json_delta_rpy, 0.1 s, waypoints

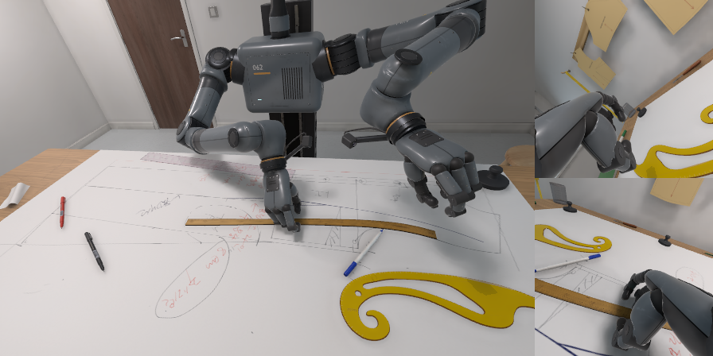R 570 121 8, -5 34 -94, 100 -3 -7, 18, tips 17 22 108, 26 71 109, 6 43 74, -13 40 66. L 655 378 161, 40 38 -83, -79 -32 -52, 19, tips 17 -22 108, 26 -71 109, 6 -44 75, -13 -40 66. Camera 993 204 475, -75 -26 -60, -24 96 -11

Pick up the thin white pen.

{"right": {"position": {"x": 8.3, "y": -9.9, "z": 43.1}, "rotation": {"roll": 0.2, "pitch": -0.1, "yaw": -0.8}, "thumb": {"thumb_x": 0.1, "thumb_y": -0.2, "thumb_z": 0.0}, "index": {"index_x": 0.3, "index_y": 0.1, "index_z": 0.0}, "middle": {"middle_x": 0.0, "middle_y": 0.1, "middle_z": 0.2}, "ring": {"ring_x": -0.2, "ring_y": 0.0, "ring_z": -0.4}}, "left": {"position": {"x": -1.8, "y": -12.4, "z": -14.4}, "rotation": {"roll": -3.5, "pitch": 2.5, "yaw": 8.0}, "thumb": {"thumb_x": -0.1, "thumb_y": 1.0, "thumb_z": 0.5}, "index": {"index_x": -0.5, "index_y": -0.4, "index_z": -0.3}, "middle": {"middle_x": 0.0, "middle_y": 0.0, "middle_z": 0.1}, "ring": {"ring_x": -0.2, "ring_y": 0.1, "ring_z": -0.1}}}
